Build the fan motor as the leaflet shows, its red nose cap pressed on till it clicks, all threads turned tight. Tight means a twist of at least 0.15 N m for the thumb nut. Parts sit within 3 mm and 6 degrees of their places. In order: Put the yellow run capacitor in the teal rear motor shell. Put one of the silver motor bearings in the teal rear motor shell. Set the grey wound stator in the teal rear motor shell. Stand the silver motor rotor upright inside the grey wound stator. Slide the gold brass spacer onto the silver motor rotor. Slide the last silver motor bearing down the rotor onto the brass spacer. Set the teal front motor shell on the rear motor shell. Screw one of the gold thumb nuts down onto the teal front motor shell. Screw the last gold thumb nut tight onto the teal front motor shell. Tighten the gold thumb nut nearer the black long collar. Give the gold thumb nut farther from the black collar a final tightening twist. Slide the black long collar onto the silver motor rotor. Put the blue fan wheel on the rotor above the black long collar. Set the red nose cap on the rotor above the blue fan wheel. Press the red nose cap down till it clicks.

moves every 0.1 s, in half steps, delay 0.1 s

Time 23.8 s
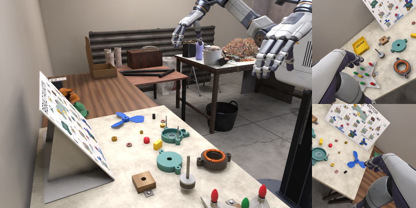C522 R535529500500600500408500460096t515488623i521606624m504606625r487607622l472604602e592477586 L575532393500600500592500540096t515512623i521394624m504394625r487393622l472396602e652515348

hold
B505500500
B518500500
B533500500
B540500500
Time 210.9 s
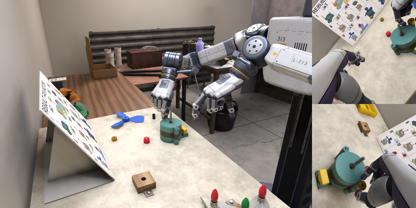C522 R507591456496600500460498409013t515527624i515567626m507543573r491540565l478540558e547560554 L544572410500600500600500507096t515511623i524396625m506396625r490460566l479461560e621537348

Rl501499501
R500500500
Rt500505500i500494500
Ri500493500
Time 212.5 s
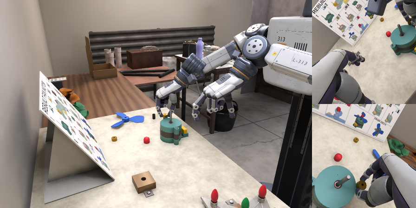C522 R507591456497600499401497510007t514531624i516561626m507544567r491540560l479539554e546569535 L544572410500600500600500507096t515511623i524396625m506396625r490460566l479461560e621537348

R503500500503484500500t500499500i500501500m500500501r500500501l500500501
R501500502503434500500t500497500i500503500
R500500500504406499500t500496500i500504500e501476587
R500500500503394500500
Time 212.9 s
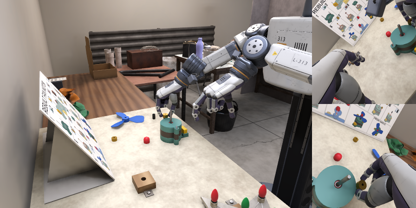C522 R507591456497600500400497493011t514528624i516564626m507544568r491540560l479539555e546569535 L544572410500600500600500507096t515511623i524396625m506396625r490460566l479461560e621537348

R500500500503392500500t500499500i500503500m500500502r500500501l501500501
R500500500503394500500m500499503r500500502l500500502
R500498500500398500500t501504500i500495499m499499506r499501505l500500505
R500498500500424500500t501505500i500494500l500500504
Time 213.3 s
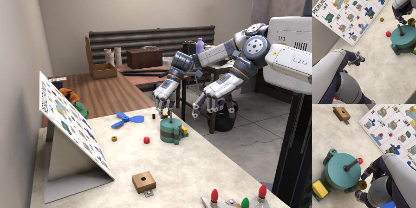C522 R507592456497600501434499425014t514527624i516568626m507543570r491540562l479539556e547563551 L544572410500600500600500507096t515511623i524396625m506396625r490460566l479461560e622537348

R500498497497456500500i500494500
R499500498500484500500t501500500i500499500r500500501
R500500500500506500500t501506498i501494498m500501499r500500499l500500499
R500500500499526498500t501512496i502490496m500500497r500500497l500500497
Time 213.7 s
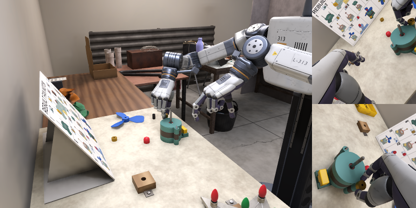C522 R507591456497600500457499410010t515528625i515563626m506543574r490540566l479539560e547560554 L544572410500600500600500507096t515511623i524396625m506396625r490460566l479461560e622537348

R500500500497544500500t501515496i502487496l501500497
R500500500497570500500m500500497r500500497
R500500500497594500500m500500497r500500497l501501498
R499500498497608500500i501487496m500500497l501501498e492524436
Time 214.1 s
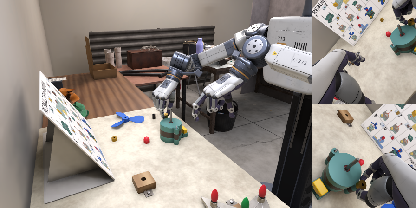C522 R507592456497600499425498434007t514531624i516562625m506544571r490540562l479539556e547562552 L544572410500600500600500507096t515511623i524396625m506396625r490460566l479461560e621537348

R499500498497610500500m500500497r500500497l500500498
R500500500497612500500m500500497l500500498
R500500500499608498500t503511497i502489497
R502498499500558500500t501505499i501495499m500500501l501500500
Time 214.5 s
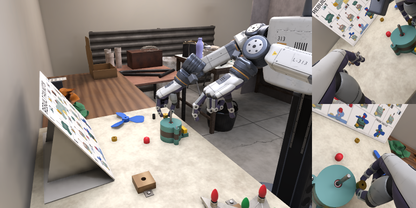C522 R507592456497600498400497508007t514531624i515562625m506544567r490540559l479540554e546568537 L544572410500600500600500507096t515511623i524396625m506396625r490460566l479461560e621537348

R502498499503490500500t500499500i500501500r500500501l500500501e495492507
R501500502503438500500t500497500i499502500
R500500503504408499500t501496500i500503500r500500501
R501502502504394499500t500498500
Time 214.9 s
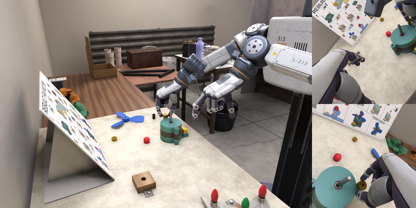C522 R507591456497600500400497495011t514528624i515564626m506544568r490540560l478540554e546568535 L544572410500600500600500507096t515511623i524396625m506396625r490460566l479461560e621537348

R500500500503392500500m500500501r500500501l501500501e505466585
R500500500501392502500t501500500i500501499m500500502r500500502l501500502
R500498500501396502500t501502500i499497499m500500506r500500506l500499505
R500498500500422500500t501505500i499495500l500499504
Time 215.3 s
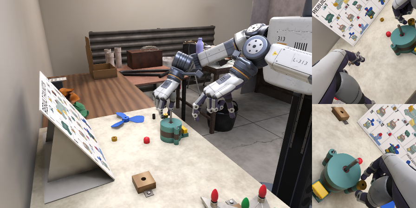C522 R508592456497600501433498426013t514527624i516566625m506544570r490540562l479540556e547562551 L544572410500600500600500507096t515511623i524396625m506396625r490460566l479461560e622537348

R497498500499454498500i500497500
Rt500501500i500495500
R500500500500502500500t500504499i500496499
R500500500498524501500t500510497i501491497m500500497r500500497l500501498
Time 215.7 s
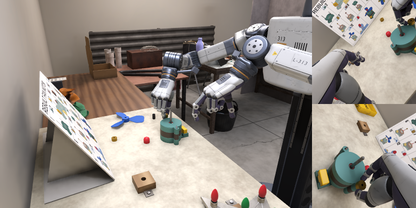C522 R507591456497600500457499410010t515528625i515563626m506544574r490540566l479539559e546559554 L544572410500600500600500507096t515511623i524396625m506396625r490460566l479461560e622537348

R500500500497542500500t501515495i502487495l501500497
R500500500499568498500t501514496m500500497r500500497l501501497
R500500500499592498500t502514496i502487496m500500497r500500497l501501498
R500500500497606500500m500500497r500500497l501500498
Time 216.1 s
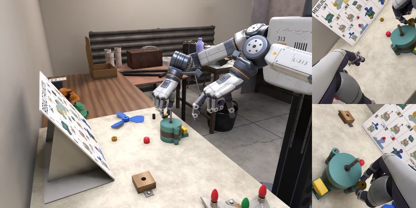C522 R507592456497600500426498432007t515530624i515562625m506544571r490540563l479540556e547561553 L544572410500600500600500507096t515511623i524396625m506396625r490460566l479461560e622537348

R500500500496610501500m500500497r500500497l500500498
R500500500497610500500e492524404
R500500500497608500500t501512497i502488496m500500498r500500498l500500498
R500500500500562500500t501505499i501494499m500500499r500500499l501500500
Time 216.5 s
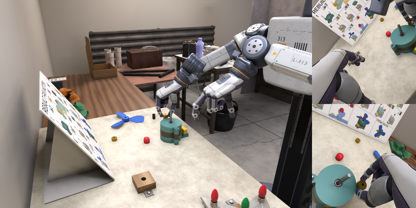C522 R507591456497600499400497506007t515531624i515562625m506544568r490540560l479540554e546568537 L544572410500600500600500507096t515511623i524396625m506396625r490460566l479461560e621537348

R502500499503498500500t500499500i500501500m500500501r500500501
R501500502503448500500t501497500i500502500l500500501
R501500502503424500500i500503500l500500501
R500500500503416500500t500498500e501474578
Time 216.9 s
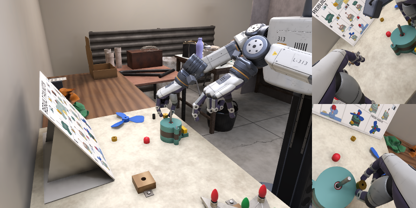C522 R507591456497600500400497500011t515528624i516564625m506544568r491540560l479540554e546568534 L544572410500600500600500507096t515511623i524396625m506396625r490460566l479461560e621537348

R500500500503414500500t500499500
R500500500502412499500i499501500m500500502r500500502l500500502
R500500500502412499500i499501500m500499503
R500498500500414500500m500499504r500500502
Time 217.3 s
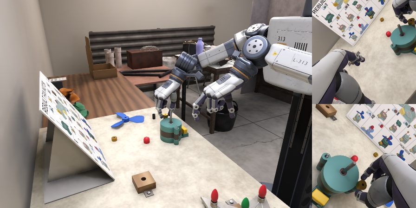C522 R507592456497600501420498441013t515527624i515566626m507544570r491540562l479540556e546563549 L544572410500600500600500507096t515511623i524396625m506396625r490460566l479461560e622537348

R500498500500414500500i500501500r500500502l500500502
R499498498500438500500t500499501m500500502
R497498500498474501500m500501502r500500502l500500502
R500500500
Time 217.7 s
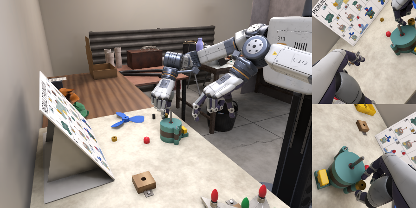C522 R507591456497600500458499409014t515527624i515567626m507543573r491540564l478540558e546559554 L544572410500600500600500507096t515511623i524396625m506396625r490460566l479461560e622537348

Rr499500502
Rl500499501
hold
Rt500507500i500494500
R500502500
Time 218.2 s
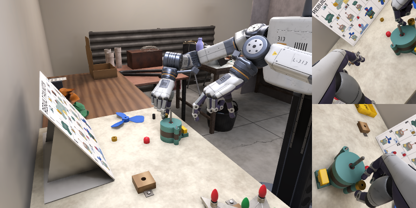C522 R507591456496600499459498409014t515526625i515567626m507544574r490540566l478539560e546559554 L544572410500600500600500507096t515511623i524396625m506396625r490460566l479461560e621537348

R501502502502502499500t500507500i500494500l501500500
R502502499502506499500t500501499i500496500
R500502497500514500500t501507498i501493498m500500499r500501499
R500502500497532500500t502513496i502488496m500500497r500500497l500500498
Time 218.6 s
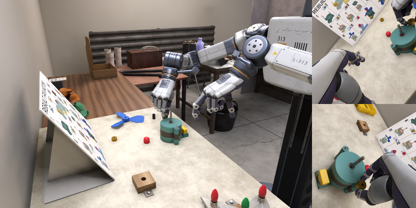C522 R507591456497600500456499410009t514529625i515563626m507544574r490540566l479539560e546559554 L544572410500600500600500507096t515511623i524396625m506396625r490460566l479461560e621537348

R501502502497554500500t503518495i503485495l501500497
R500500500499578498500m500500497r500500497
R502500499499596498500i502485495m500500497r500500497l501501497
R500500497497602500500m500500497r500500497
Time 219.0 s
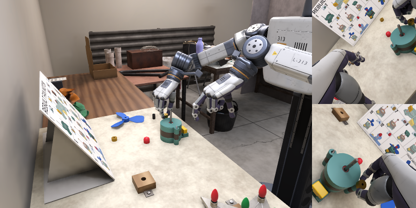C522 R507592456498600500421498439007t514531625i516562626m507544571r490540563l479539557e547562552 L544572410500600500600500507096t515511623i524396625m506396625r490460566l479461560e621537348

R500500497497604500500m500500497r500500497l500500498e490524418
R500500500498606501500m500500497r500501497l500500498
R502500499500586500500t502510497i501490497m500500499r500500499
R502500499500528500500t500502499i500498499m500500501r500500501l500500501
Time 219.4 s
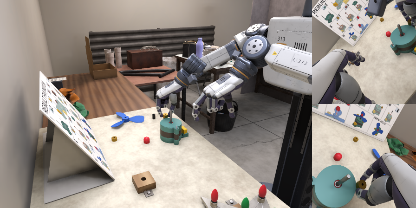C522 R507592456497600499401497516007t514531625i515562626m507544567r490540559l479540553e545568532 L544572410500600500600500507096t515511623i524396625m506396625r490460566l479461560e621537348

R500500500503468500500t500498500i500501500m500500502
R500500503503426500500t501496500i500503500e499478569
R500500500503406500500t500495500i500505500m500500501r500500501
R500500500503398500500t501496500m500500502r500500502l500500502
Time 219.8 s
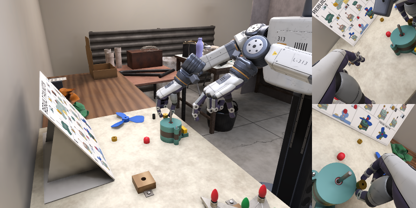C522 R507592456497600500402497482011t514528625i515565626m507544569r490540561l478540555e545567538 L544572410500600500600500507096t515511623i524396625m506396625r490460566l479461560e621537348

R502500499503398500500t501498500i500502500m500499503
R500498500503398500500t501500500m499499504r500500502
R498498501500408500500t500507500i500493500m499500504r500500504l501499503
R498498501500438500500t500506500
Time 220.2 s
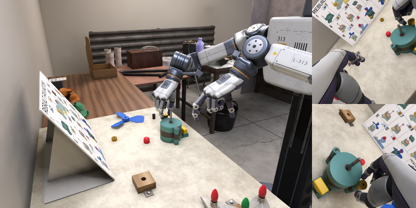C522 R507592456497600501439499421015t515526625i515568626m506543573r490540563l478540557e546561552 L544572410500600500600500507096t515511623i524396625m506396625r490460566l479461560e622537348

R503498497500468500500t500506500i501492500
R502500496499494498500t501502499i501496499
R503500497499512498500t501507498i502491497m500500499r500501499l500500499
R502500499497532500500t501513496i502487496m500500497r500500497l500500498
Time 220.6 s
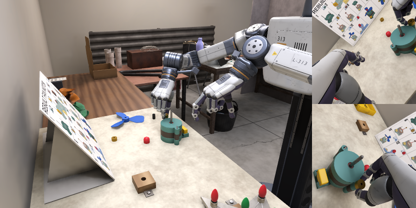C522 R507592456497600500455498411009t515529625i515562626m506544574r490540566l479539559e546558554 L544572410500600500600500507096t515511623i524396625m506396625r490460566l479461560e621537348

R502500499497554500500t501516495i502485495l501500497
R502500499499580498500t503516495m500500497r500500497
R502500499499596498500m500500497r500500497l501501497e494520453
R500500497497604500500t504514496m500500497r500500497
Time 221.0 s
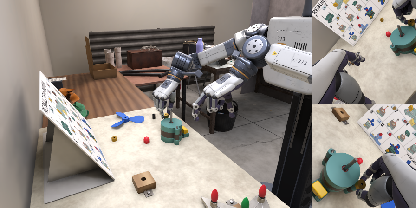C522 R508592456498600500421498439007t513531624i515562626m506544571r490540562l479539556e546561552 L544572410500600500600500507096t515511623i524396625m506396625r490460566l479461560e621537348

R499498498497604503500m500500497r500500497l500500498
R499500498498606501500m500500497r500500497l500500498
R500500497498588501500t503510497i501491497m500500499r500500499
R500498497500530500500t501503500i500498500m500500501r500500501l500500501e496502471
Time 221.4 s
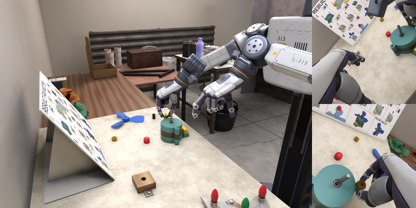C522 R508592456497600499400497509007t513530624i515561626m506544567r490540559l479540553e545567536 L544572410500600500600500507096t515511623i524396625m506396625r490460566l479461560e621537348

R499498498501470502500t501499500i500502500m500500502
R498498501501428502500t501496500i500503500
R498500501503408500500t501496500i500504500
R498500501503402500500e505468583
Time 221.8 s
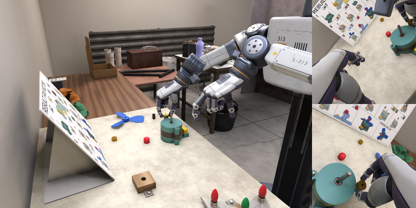C522 R508592456497600500402497482012t513527624i515564626m506544569r491540560l479539554e545566539 L544572410500600500600500507096t515511623i524396625m506396625r490460566l479461560e622537348

R500500500503398500500t501499500i500503500m500500502r500500502l501500502
R500498503503400500500r500501504l500500502
R498498501500410500500t502506500i500493500m500499504r499501505l500500505
R497498500500438500500i500494500
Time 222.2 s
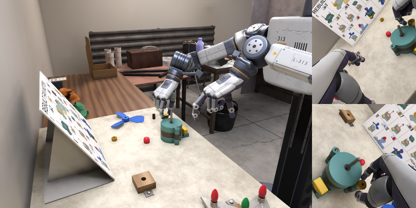C522 R508592456497600501439499421015t514526624i515567626m506544571r491540563l479539556e546559553 L544572410500600500600500507096t515511623i524396625m506396625r490460566l479461560e622537348

R499500498499468498500t501505500i501492499r500500502
R502500499499494498500t500502500
R503500500500512500500t500507498i501491498m500500499r500500499l500500499
R503500500498532501500t501513496i502486496m500500497r500500497l501500497
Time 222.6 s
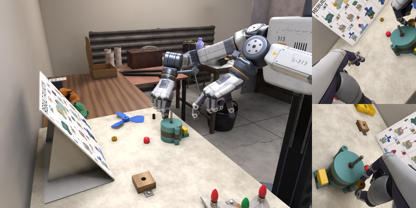C522 R507592456497600500456498410009t515529625i515562626m506543574r490540566l479539560e546557555 L544572410500600500600500507096t515511623i524396625m506396625r490460566l479461560e621537348

R500500500497554500500t502514496i503485495
R500500500499578498500t503514496i503484495m500500497r500500497l501500497
R502500499499596498500m500500497r500500497
R502500499497606500500m500500497r500500497l500500498
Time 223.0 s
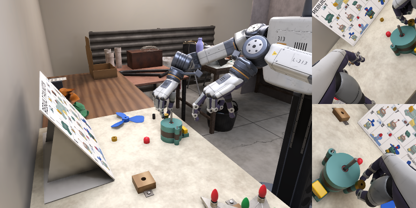C522 R507592456498600500421498439007t514530624i516561626m506543570r490540562l479539556e546560552 L544572410500600500600500507096t515511623i524396625m506396625r490460566l479461560e621537348

R502500499496606501500m500500497r500500497l500500498e490526418
R500500497498606501500
R500500497498586501500t503509498i501490497
R500498497500530500500t501502499i500498499m500500501r500500501l500500501
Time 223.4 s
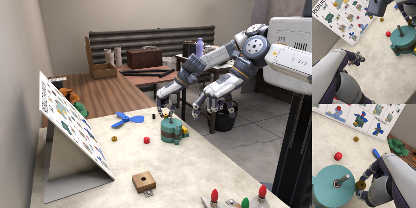C522 R508592456497600499400497509007t512530624i516561626m506544567r490540559l479539554e545566537 L544572410500600500600500507096t515511623i524396625m506396625r490460566l479461560e621537348

R500500500503470500500t501499500i500502500
R498500501503428500500t501496500i500503500e501480568
R500500500503406500500t501495500i500507500m500500501r500500501
R500498500503400500500t502495500i499506499m500500502r500500502l500500502
